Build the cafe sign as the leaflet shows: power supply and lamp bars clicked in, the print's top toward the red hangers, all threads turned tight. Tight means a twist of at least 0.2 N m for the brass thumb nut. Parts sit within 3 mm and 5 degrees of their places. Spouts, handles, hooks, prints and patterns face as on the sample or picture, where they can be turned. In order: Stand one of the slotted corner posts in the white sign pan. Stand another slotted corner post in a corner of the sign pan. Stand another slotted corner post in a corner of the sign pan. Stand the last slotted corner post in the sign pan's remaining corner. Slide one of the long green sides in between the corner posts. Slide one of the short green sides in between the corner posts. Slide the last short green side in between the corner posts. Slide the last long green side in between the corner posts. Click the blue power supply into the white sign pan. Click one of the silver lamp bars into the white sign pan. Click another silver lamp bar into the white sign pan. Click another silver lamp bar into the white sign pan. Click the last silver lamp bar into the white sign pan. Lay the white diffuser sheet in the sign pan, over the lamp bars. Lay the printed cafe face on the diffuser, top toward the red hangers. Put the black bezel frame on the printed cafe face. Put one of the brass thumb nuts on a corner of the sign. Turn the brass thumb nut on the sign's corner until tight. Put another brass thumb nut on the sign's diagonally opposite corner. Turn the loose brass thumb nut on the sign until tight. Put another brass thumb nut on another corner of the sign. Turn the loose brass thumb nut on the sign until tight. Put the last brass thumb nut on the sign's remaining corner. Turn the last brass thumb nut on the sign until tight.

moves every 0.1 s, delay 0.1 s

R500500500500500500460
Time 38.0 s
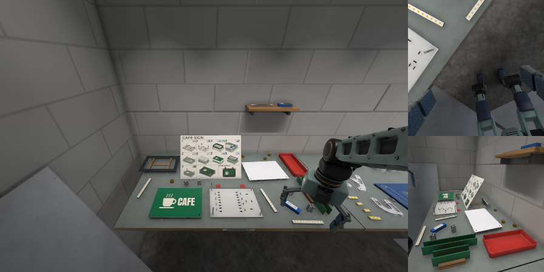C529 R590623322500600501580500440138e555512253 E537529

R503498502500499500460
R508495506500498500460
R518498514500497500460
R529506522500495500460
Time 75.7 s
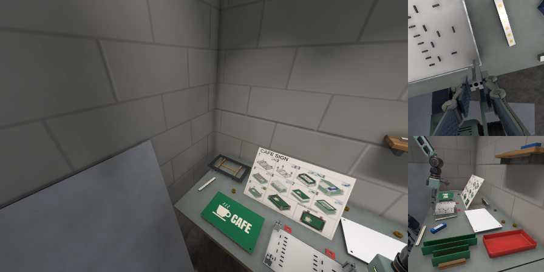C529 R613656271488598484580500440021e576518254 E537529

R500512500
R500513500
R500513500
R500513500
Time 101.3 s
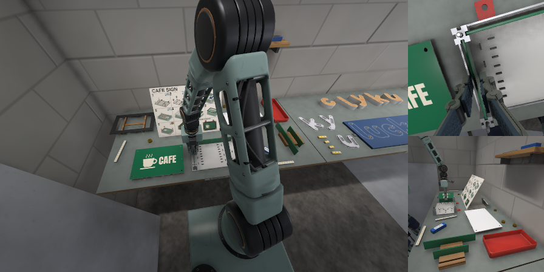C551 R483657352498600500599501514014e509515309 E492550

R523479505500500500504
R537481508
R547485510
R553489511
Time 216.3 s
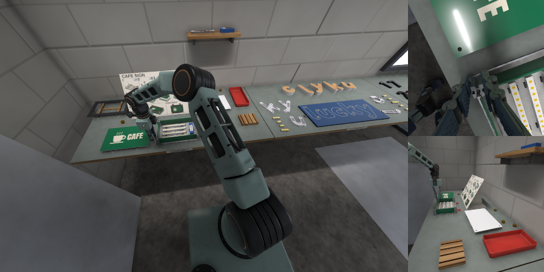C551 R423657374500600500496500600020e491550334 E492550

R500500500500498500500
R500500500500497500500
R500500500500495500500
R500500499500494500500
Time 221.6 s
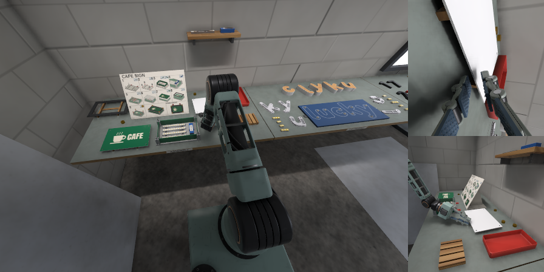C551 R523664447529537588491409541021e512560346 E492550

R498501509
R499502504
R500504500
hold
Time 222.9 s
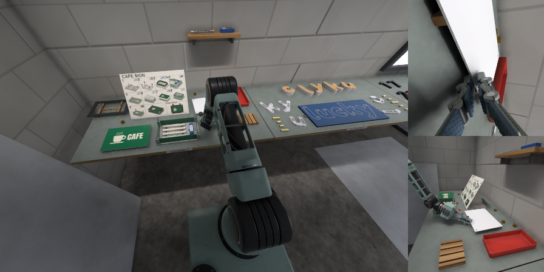C551 R522665449529536589492409540007e512563346 E492550

hold
hold
R500495500
R500488500500500499500
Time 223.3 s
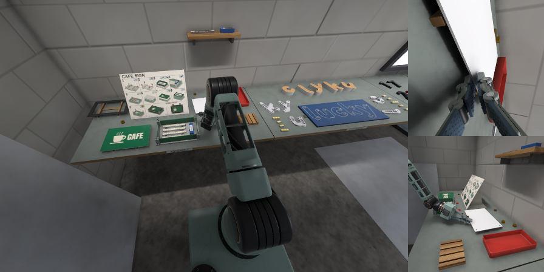C551 R522664449528536589493408539007e512563347 E492550

R500480499503500500500
R500477499507500500500
R501475499512500501500
R501476499516500502500
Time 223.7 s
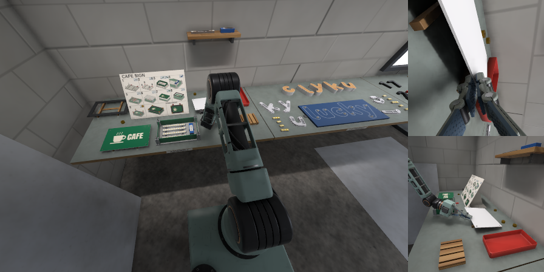C551 R522657449528530591495406533003e513559345 E492550

R501478500517500503500
R500480499517500503500
R504486490511500502500
R506489478506500501500
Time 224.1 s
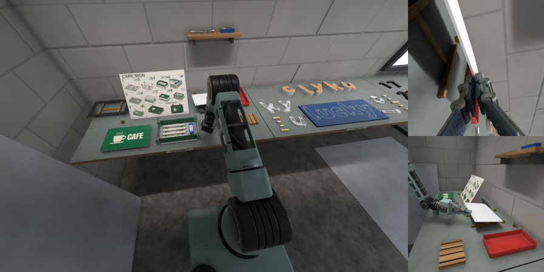C551 R523648448527510596498401511002e513561346 E492550

R507488463
R502488453502501501500
R493489448503501501500
R484492449503502500500
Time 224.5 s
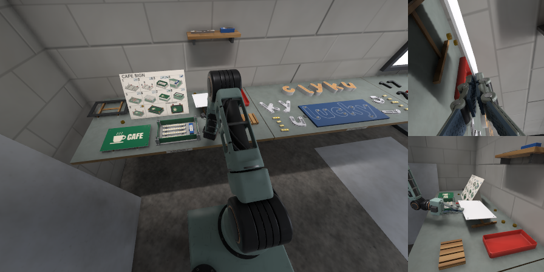C551 R525643434527506596500400506002e513555344 E492550

R475495452503502500500
R467497455
R463499458503501500500
R460500462503502500500
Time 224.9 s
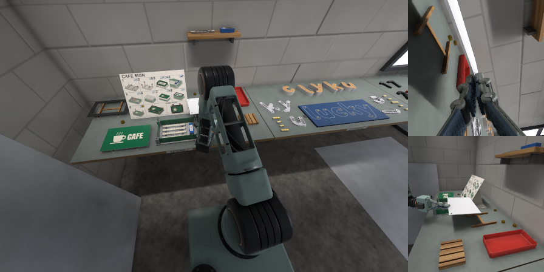C551 R515641412528503596500400503002e505552341 E492550

R456503464503502501500e457511488
R455504466503501501500e447510480
R452506467503501500500e446513476
R453507469503501500500e447513471
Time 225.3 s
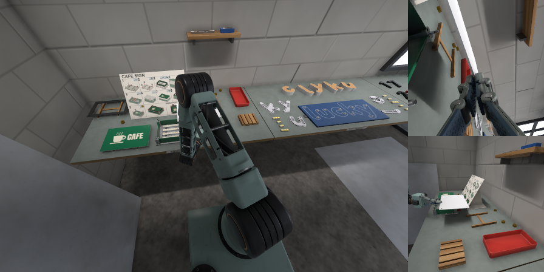C551 R497642396530500595501400499002e488556335 E492550

R453509472503501501500e448513466
R453510473503501501500e451517464
R458512475e461518468
R464514478502500500500e472517476
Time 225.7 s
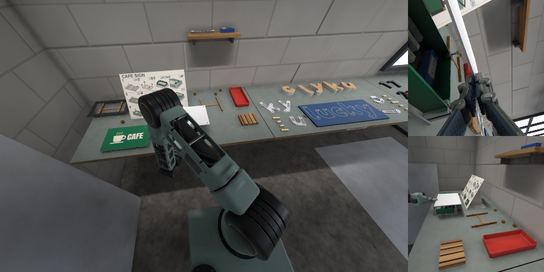C551 R477645384533496594502400495002e466562321 E492550

R476513484e480516482
R487510491501499501500e484510483
R495504496
hold
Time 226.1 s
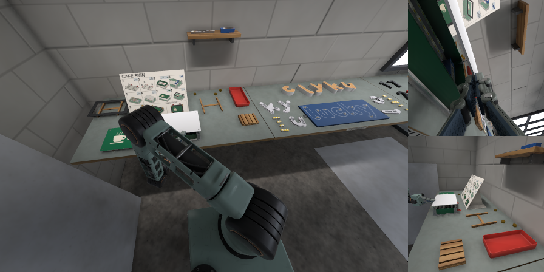C551 R466651376533495594502400494002e456568312 E492550

R500500500
hold
hold
R501500499499500499500
R501502499497500498500
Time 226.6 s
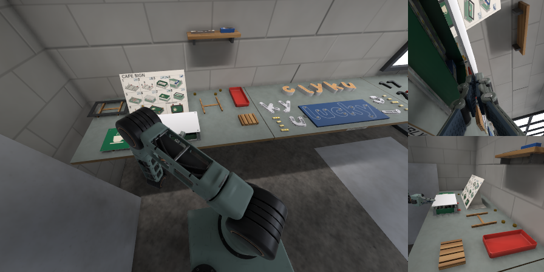C551 R465651376532495594502400494002e456568311 E492550

R500503499497500499500
R500504500
R500504500
R500504500499500500500
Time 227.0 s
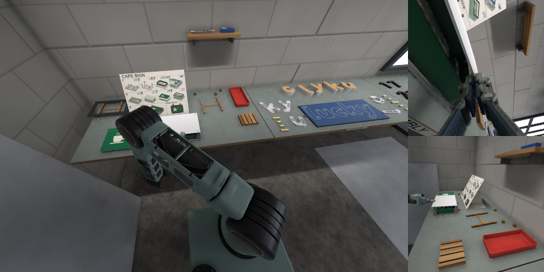C551 R465653375532499595500400498002e456567311 E492550

R500504500
R500505500499500499500
hold
R500501499500500500500
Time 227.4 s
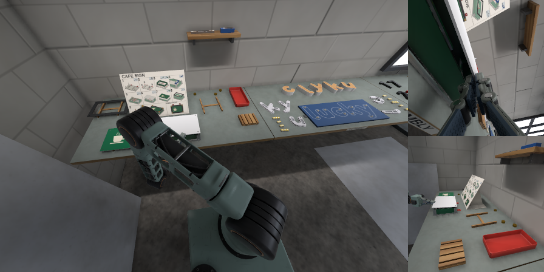C551 R465655375532500595499400500002e456568312 E492550

hold
R500499500
R500499501500501500500
hold
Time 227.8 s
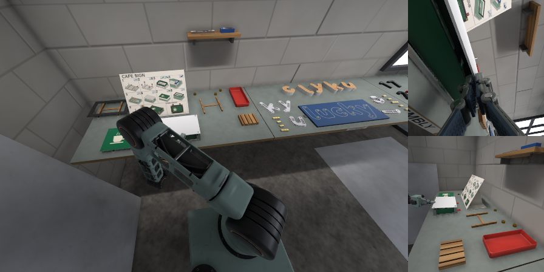C551 R465655375532501595499400501002e456568312 E492550

hold
R500500500
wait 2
R500498500499500501510
R501497499497500501503
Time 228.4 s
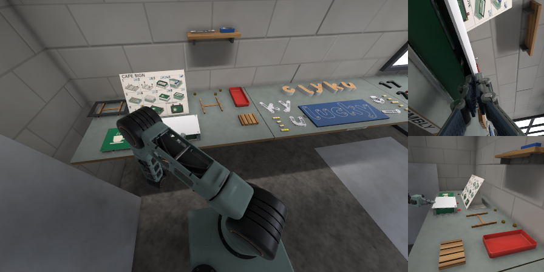C551 R465655375533501595499400502002e456568312 E492550

R501497497496500501500
R501500496494500500500
R500503496492500499500
R500505497492500498500
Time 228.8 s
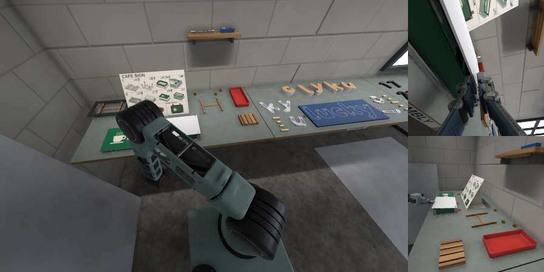C551 R466654374532509594500400509008e458563312 E492550

R500506498492500499500
R500505498493501499500
R502500491492501498500
R502496485491500498500
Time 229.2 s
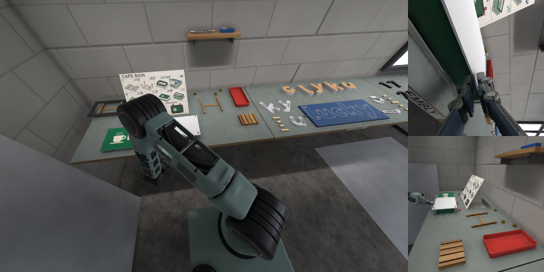C551 R466657373533519592497402521008e460559313 E492550

R502496488
R501499496498500500500
hold
hold
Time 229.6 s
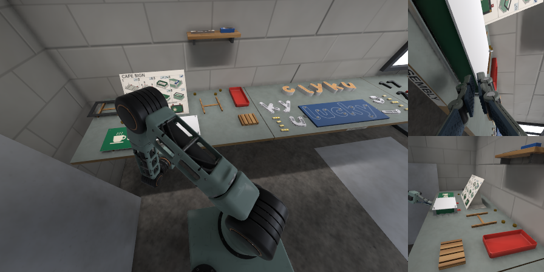C551 R466655369533525591496404528008e462553312 E492550

R496495499500500500514
R490490498499499500500
R476487496499498501500
R464486494498498501500
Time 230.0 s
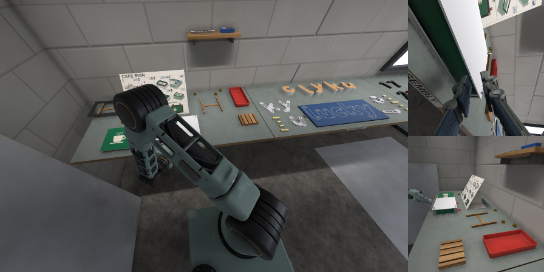C551 R463653369532526591496404529022e463551311 E492550

R454488492498497501500
R450490492498496501500
R449493492497496501500e494501492
R448494492497496502500e493504493
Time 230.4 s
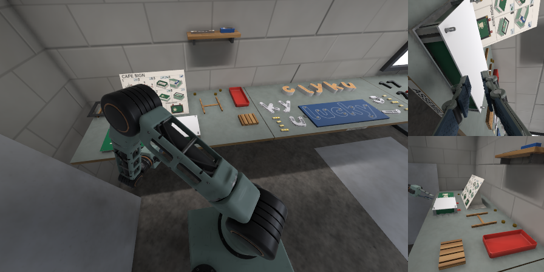C551 R443648365528529592496405532022e461548306 E492550

R449496491498496502500e491507492
R449497491498495501500
R448498491497495501500
R449499492497495501500
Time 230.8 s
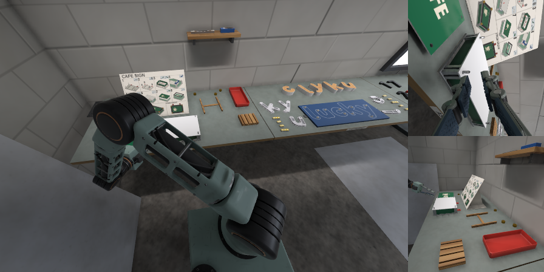C551 R421646361522534592496407535022e457551302 E492550

R449500491497495502500
R448501491498496502500
R449504491498496501500
R449506491497495501500e486526491
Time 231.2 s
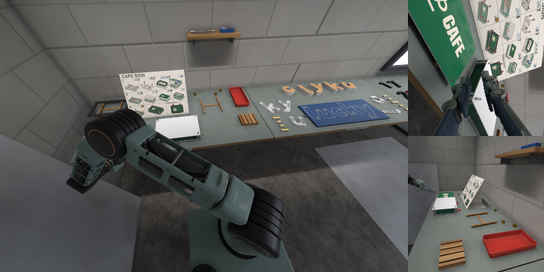C551 R399646357517538591496408539022e451558297 E492550

R455508493498495501500e489527493
R464509495498496501500
R476511496499497501500
R487509498
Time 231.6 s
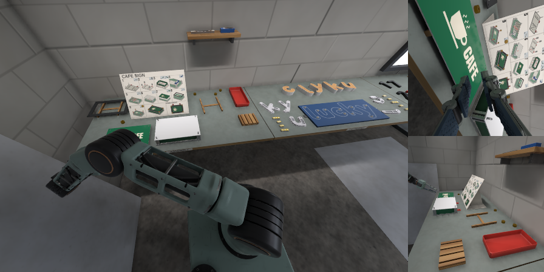C551 R381649354512542590494410542022e446570293 E492550

R496506500
hold
hold
R500500500
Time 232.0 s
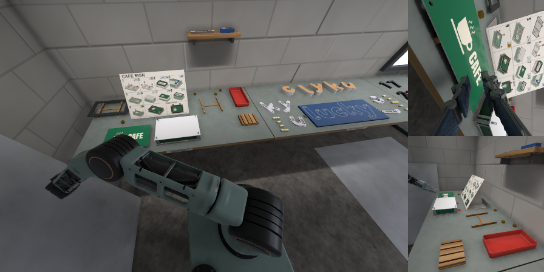C551 R379651353511541590494409542022e444574292 E492550

R500501500
R500506501
R500513502
R499522504499500500500
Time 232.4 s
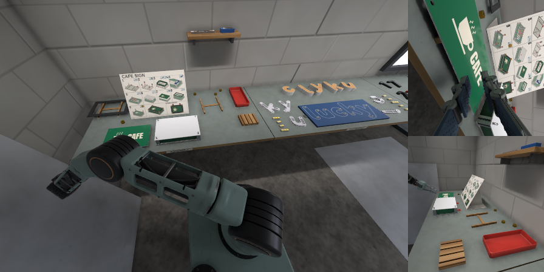C551 R379653354511542590494410542022e444574292 E492550

R498527505
R499524505
R499516504
R499507508
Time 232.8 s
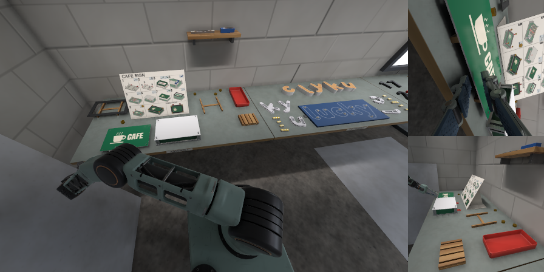C551 R379663356511542590494410543022e443583291 E492550

R499502512
R499500512
R499501509
R499502504
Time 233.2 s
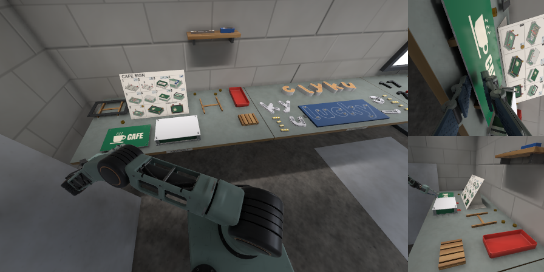C551 R378664360511542590495410543022e443586292 E492550

R500504500
hold
hold
R500501500500500500478
